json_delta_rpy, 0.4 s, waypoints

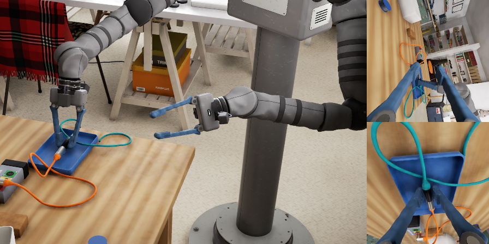R 756 -176 779, 28 20 -94, -57 82 0, 18. L 635 93 916, 90 -42 -13, -8 -45 89, 40. Camera 1504 1046 1689, -61 -60 -51, -72 70 4

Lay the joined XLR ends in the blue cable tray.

{"right": {"position": {"x": -30.3, "y": -19.9, "z": 18.4}, "rotation": {"roll": -2.9, "pitch": 4.3, "yaw": -0.2}, "grip": 0.00}, "left": {"position": {"x": 0.0, "y": 0.0, "z": -0.1}}}
